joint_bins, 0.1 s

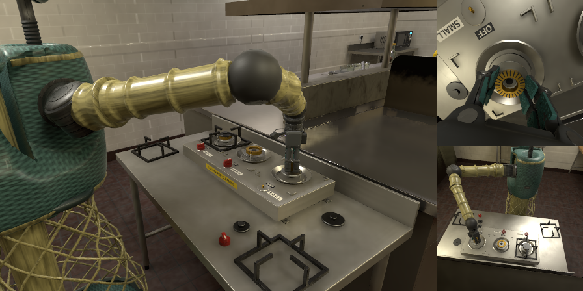R joints 120 63 41 98 -80 -67 -99, 724 -501 952, 1 -1 -100, 80 60 1, 52. Torso joints 707. Base. Camera -172 -1105 1475, 60 70 -38, 75 -66 -3

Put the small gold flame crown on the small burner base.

127 128 128 128 128 129 128 94 128 128 128 128
